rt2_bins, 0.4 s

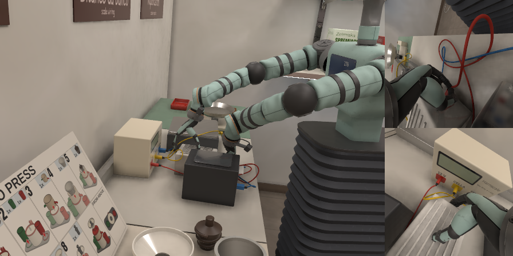R 605 -10 87, -28 35 -89, 88 -27 -39, 72, tips 13 0 104, 18 84 104, 4 86 104. L 478 27 34, 40 14 -91, 41 86 31, 0, tips 16 -31 90, 16 -44 92, 5 -38 53. Base. Camera 708 1202 574, -9 -95 -31, -99 6 8

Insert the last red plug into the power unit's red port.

0 126 129 128 128 128 128 74 128 128 128 127 124 127 128 124 127 128 127 128 128 128 128 255 128 128 128 128 128 128 128 128 128 128 128 128
